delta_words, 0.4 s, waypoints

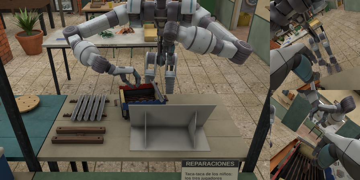R -20 715 1243, 42 91 -4, 90 -41 13, 10, tips 21 43 153, 29 74 155, 6 73 154. L 205 604 1373, 2 100 -1, 12 -1 -99, 35, tips 21 -30 153, 30 -86 155, 5 -86 155. Base. Camera 892, -1 52 86, 100 2 0

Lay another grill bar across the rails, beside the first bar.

R left 149 down 24 tipaway 2 cw 3 close 1t500500500i500500500m500500499 L down 1 tipaway 0 close 1t500501500i500500500m500500500 B500500500
